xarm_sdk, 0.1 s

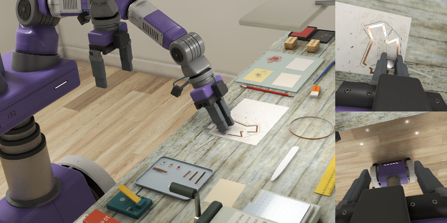R 516 -61 198, 0 0 -100, 0 -100 0, 94. L 734 96 21, 46 -1 -89, -2 -100 1, 19. Camera 1311 -964 731, -51 71 -48, 84 54 -9
right.set_servo_cartesian([515.7, -61.0, 198.0, 179.9, -0.1, 0.0])
right.set_gripper_position(850)
left.set_servo_cartesian([734.3, 95.9, 21.4, 179.7, -27.3, -0.8])
left.set_gripper_position(175)

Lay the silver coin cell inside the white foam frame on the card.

right.set_servo_cartesian([515.6, -60.9, 197.9, 179.9, -0.1, 0.0])
left.set_servo_cartesian([734.1, 95.7, 21.1, 179.7, -27.2, -0.8])
left.set_gripper_position(274)
